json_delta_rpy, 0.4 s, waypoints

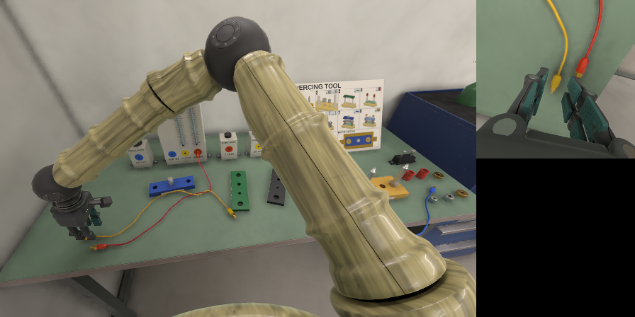R 525 399 61, 11 21 -97, -99 5 -10, 34. Base. Camera 134 -11 620, 76 -10 -64, -14 -99 0

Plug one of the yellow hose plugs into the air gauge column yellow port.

{"arm": {"position": {"x": 0.2, "y": -0.5, "z": -2.7}, "rotation": {"roll": -0.3, "pitch": 0.6, "yaw": 0.0}, "grip": 0.23}, "base": {"forward": 0.1, "left": 0.0, "turn_left": 0.0}}
